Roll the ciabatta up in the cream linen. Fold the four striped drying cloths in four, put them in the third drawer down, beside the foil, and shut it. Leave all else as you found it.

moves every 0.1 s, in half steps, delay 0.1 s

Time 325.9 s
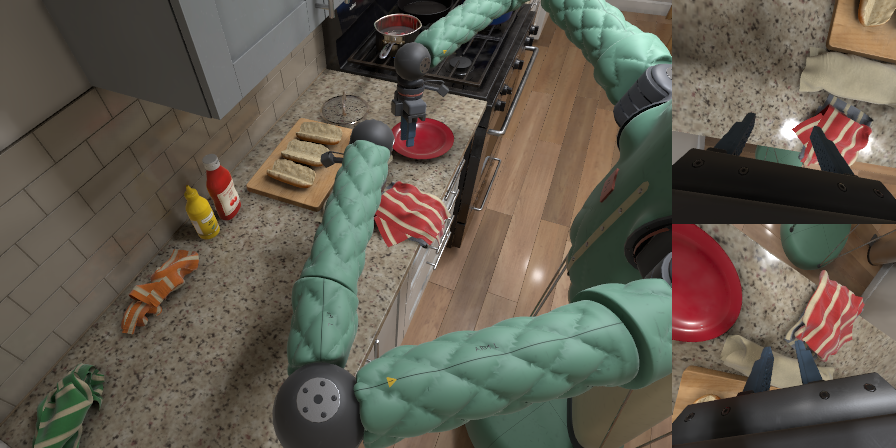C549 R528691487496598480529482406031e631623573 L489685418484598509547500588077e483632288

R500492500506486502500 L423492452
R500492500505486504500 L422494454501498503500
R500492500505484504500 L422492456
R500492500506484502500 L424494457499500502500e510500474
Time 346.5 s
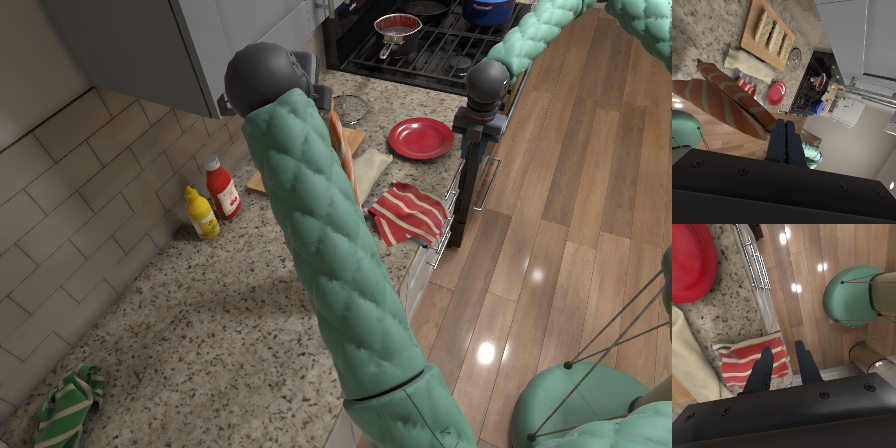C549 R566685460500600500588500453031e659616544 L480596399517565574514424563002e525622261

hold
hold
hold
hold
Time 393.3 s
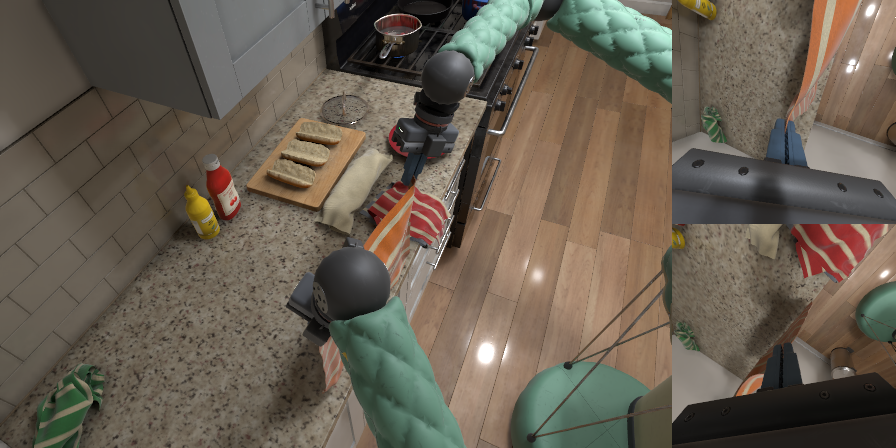C549 R519652408471594481590534529002e611612519 L474652330469592522582538457002e548651217

hold
hold
R508498501499502502500 L507498498
R511502497501502504500 L512500495
R516504495504500508500 L518504491498500499500
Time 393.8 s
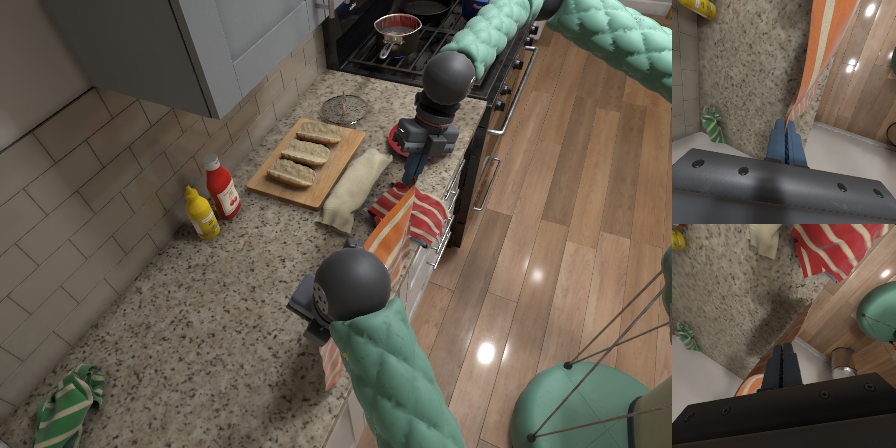C549 R520653408470593481589535528002e612612519 L475652330469592522582538457002e548651216

R521506494505500510500 L521506486499500497500
R525508493505500510500 L523508482499500497500
R525510493505500510500 L523508482499500497500e510498488
R525510493505500510500 L524508485499500497500
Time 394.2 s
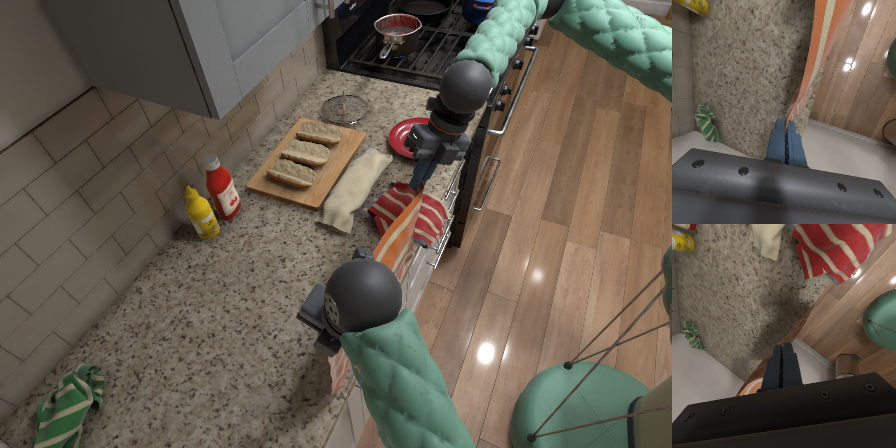C549 R524655406463592485586540530002e613611520 L479655326471593521582536456002e552651212

R523508493505500510500 L521506486499500497500
R519506493503500509500 L518506491
R512504495 L513504494
R506500500501500503500
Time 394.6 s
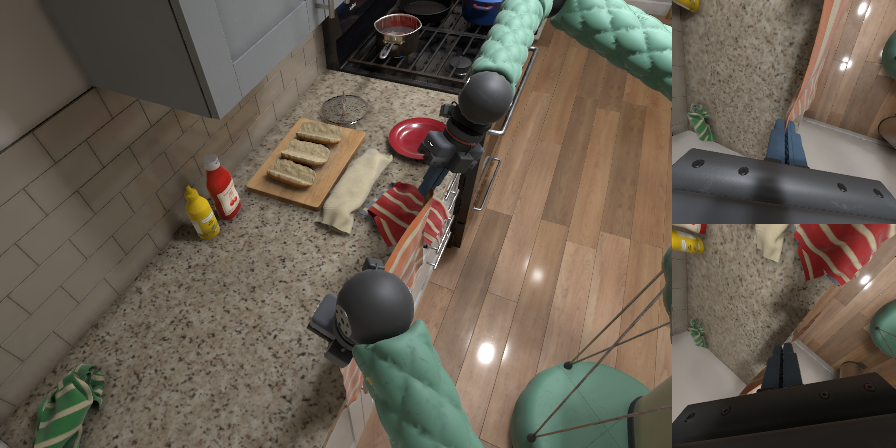C549 R527657405457590487584544531002e614612521 L483657323472594521583534456002e554651209

R504498501
L504496501
hold
hold
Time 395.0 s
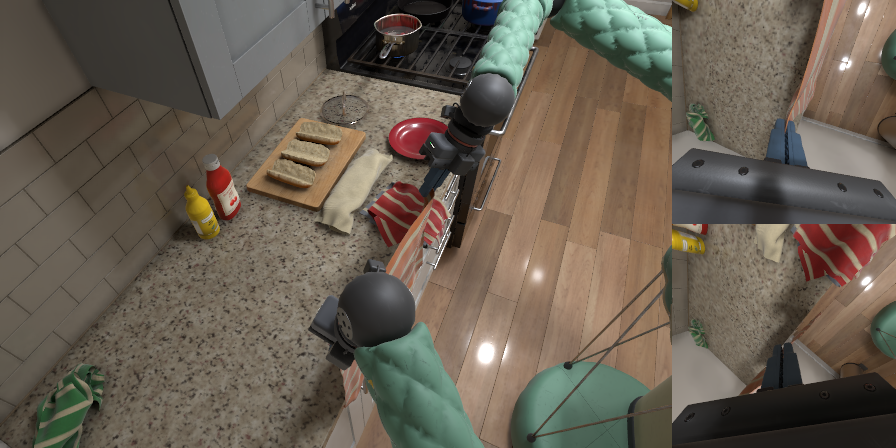C549 R527657405457589488584545532002e614611521 L483657323472594521583534456002e555651209

hold
R504496501
L503494503
hold
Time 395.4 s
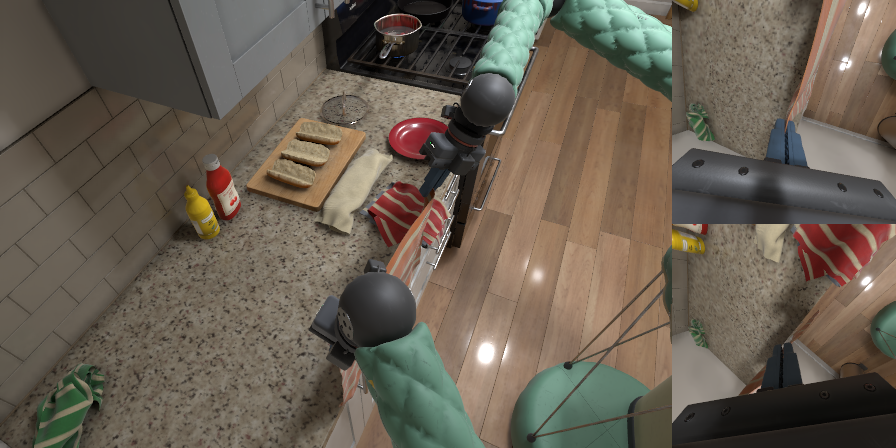C549 R528657405457589488584545532002e614611521 L483657323472594521583534456002e555651209

hold
hold
hold
hold
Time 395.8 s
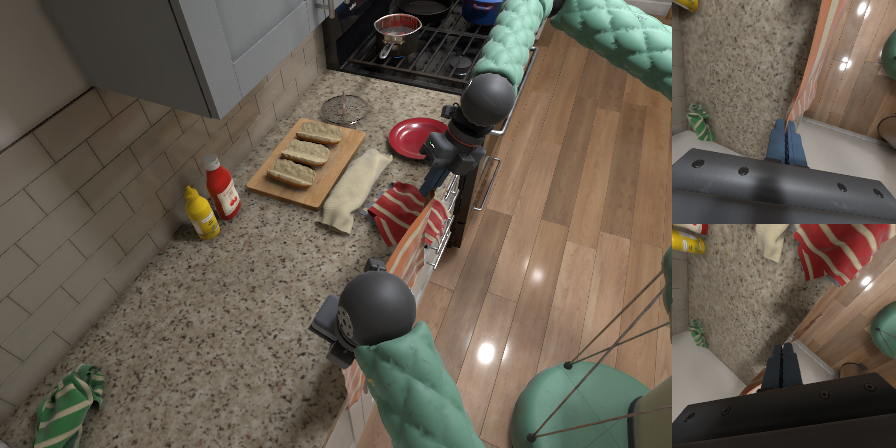C549 R528657405457589488584545532002e614611521 L483657323472594521583534456002e554651209

hold
hold
hold
hold
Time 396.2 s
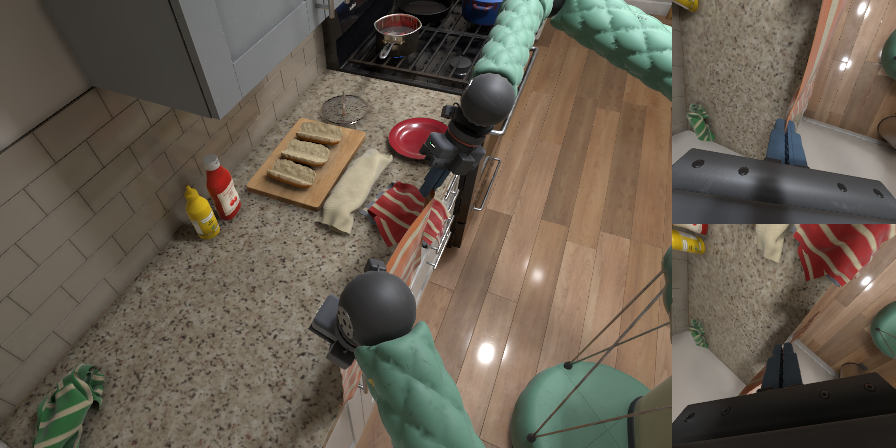C549 R528657405457589488584545532002e614611521 L483657323472594521583534456002e554651209

hold
hold
hold
hold
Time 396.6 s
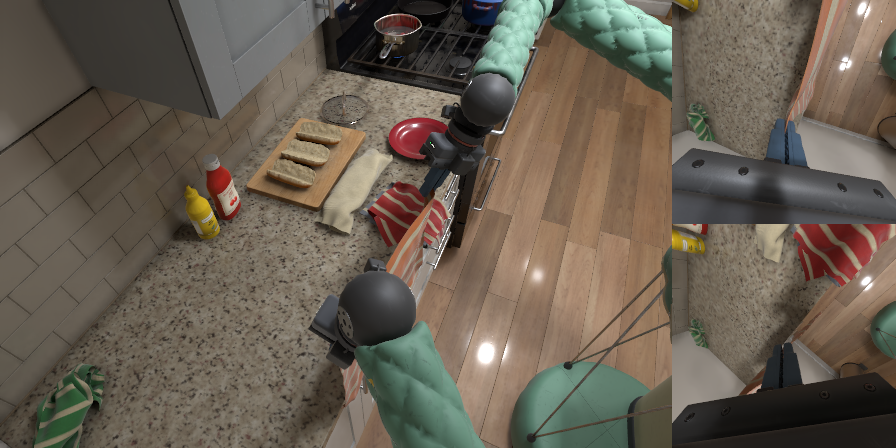C549 R528657405457589488584545532002e614611521 L483657323472594521583534456002e554651209

hold
hold
hold
hold
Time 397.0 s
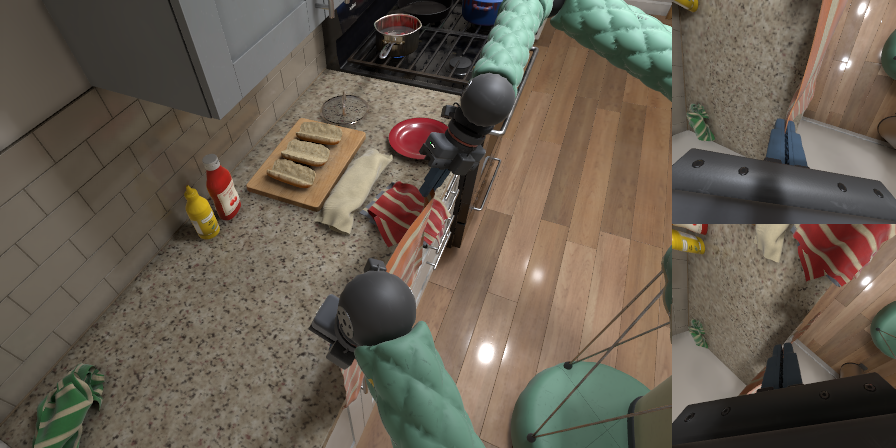C549 R528657405457589488584545532002e614611521 L483657323472594521583534456002e554651209

hold
hold
hold
hold
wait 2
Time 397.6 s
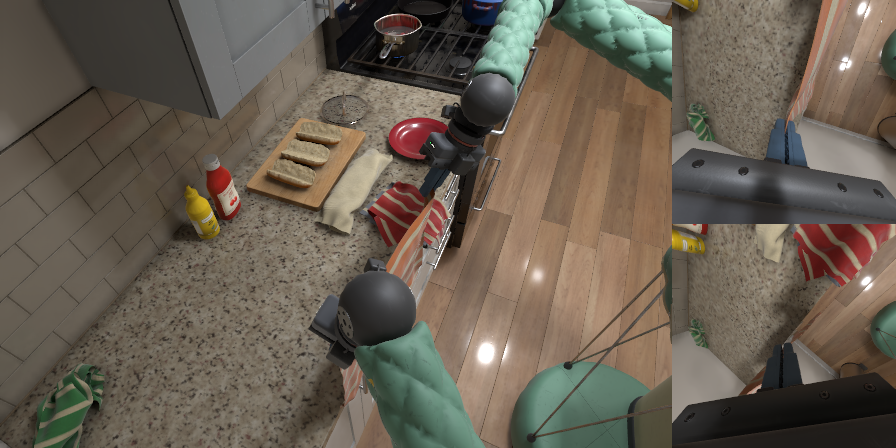C549 R528657405457589488584545532002e614611521 L483657323472594521583534456002e554651209

hold
hold
R504498501 L504498501
R504506501 L504506501
R504518501 L504516501
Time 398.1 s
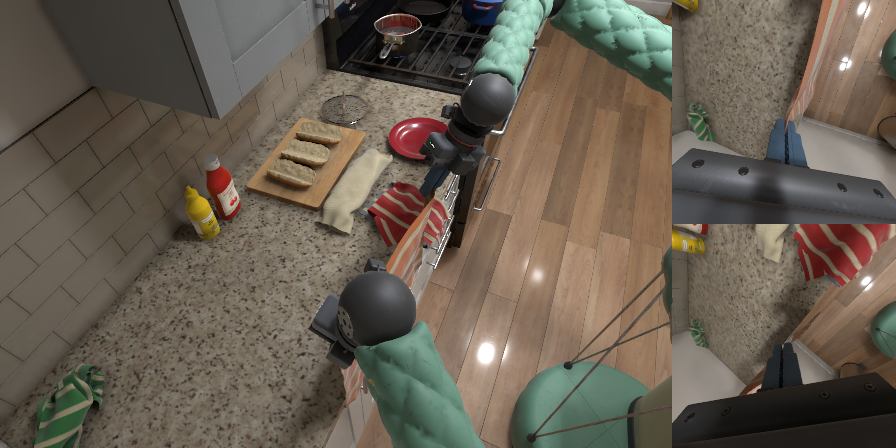C549 R528657405457589488584545532002e614612521 L483657323472594521583534456002e555651209

R504530501498500499500 L502530501498500499500
R501540503e492524499 L502538501
R501544503 L502542501499500497500
R504544501498500499500 L504542501
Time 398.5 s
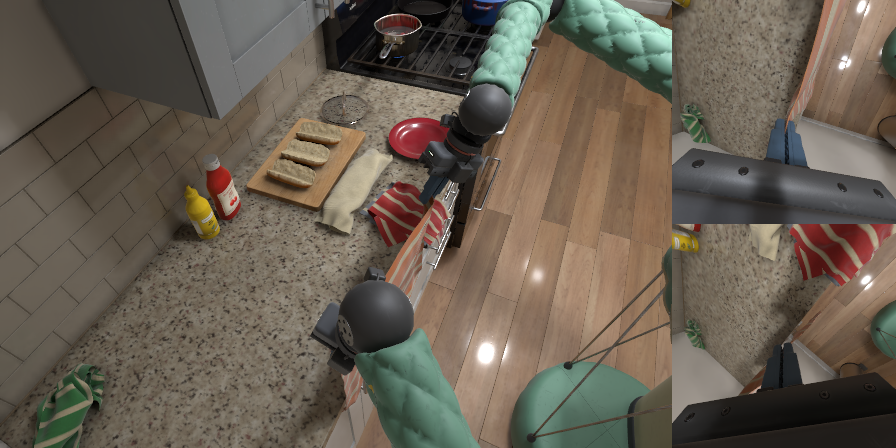C549 R527665405457590487584544531002e613616522 L483665323473594520583533455002e556653208

R504542501 L503540503
R501538503499500497500 L501538503
R501534503 L501534503499498497500
R501530503 L501530503
